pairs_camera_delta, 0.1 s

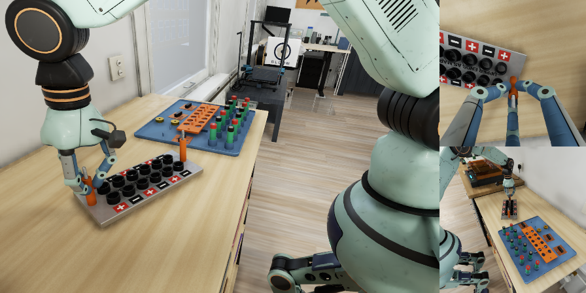R -236 65 445, -7 87 49, -83 22 -51, 12, tips 0 -12 147, 12 6 147, -14 8 146. Base. Camera 353, 6 -87 -49

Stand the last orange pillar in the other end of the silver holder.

position x=+0 y=-4 z=-2 rotation rx=+0.1 ry=-0.7 rz=-0.4 grip=+11 thumb thumb_x=+0 thumb_y=-8 thumb_z=-1 index index_x=+6 index_y=+4 index_z=+0 middle middle_x=-6 middle_y=+4 middle_z=+0
